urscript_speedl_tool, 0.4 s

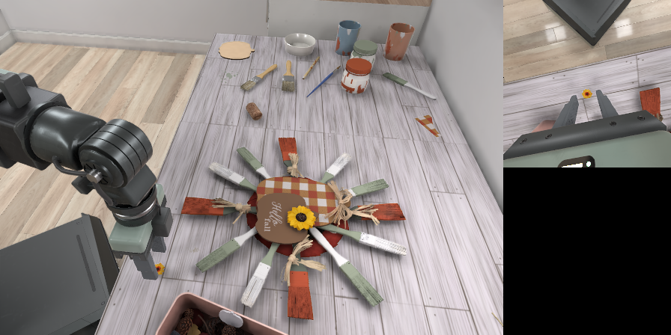R -161 551 308, 0 100 0, 9 0 100, 42. Camera 1350, 1 72 70, 100 -2 0

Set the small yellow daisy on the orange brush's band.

speedl(in_tool([0.000, 0.000, 0.016, 0.00, 0.00, 0.00]), a=5)
rq_move(158)
